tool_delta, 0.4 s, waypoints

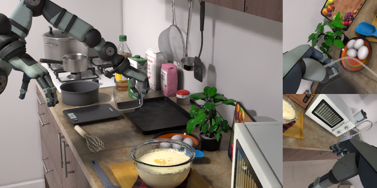R -263 392 1112, 0 100 0, 91 0 -42, 81, tips 13 -10 103, 18 89 104, 3 90 105, -11 90 102. L -9 560 1597, 10 99 9, -99 10 3, 0, tips 13 -34 104, 18 -44 106, 3 -43 105, -10 -40 102. Camera 751, 0 33 95, 100 1 0

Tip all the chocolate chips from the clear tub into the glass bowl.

R499501500500500500500 L438531528498532488500t500473485i498521489m500501500r501506497
